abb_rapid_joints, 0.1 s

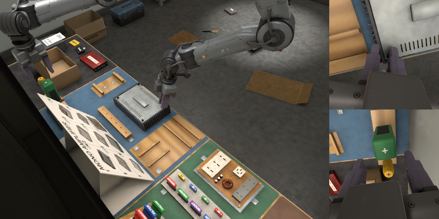R joints 21 -5 11 77 -52 -101 -51, 528 -212 264, 0 0 -100, 100 6 0, 64. L joints -12 28 -59 97 10 -57 30, 197 89 77, 20 -8 -98, -42 -91 -1, 17. Torso joints 767. Base. Camera 645 677 868, -40 -53 -75, -74 66 -7
T_ROB_R: MoveAbsJ [20.7,-5.0,10.5,77.2,-51.5,-100.7,-50.8], vmax, fine, tool0;
T_ROB_R: g_MoveTo 63.9;
T_ROB_L: MoveAbsJ [-11.9,27.8,-59.5,96.7,9.8,-57.2,30.1], vmax, fine, tool0;
T_ROB_L: g_MoveTo 17.1;
Set_torso [766.7];
Set_base [0.0,0.0,0.0];

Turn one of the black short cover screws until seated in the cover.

T_ROB_R: MoveAbsJ [15.0,-8.1,11.5,85.1,-53.1,-103.5,-46.6], vmax, fine, tool0;
T_ROB_R: g_MoveTo 55.9;
T_ROB_L: MoveAbsJ [-14.7,32.1,-52.5,101.7,6.3,-55.8,33.6], vmax, fine, tool0;
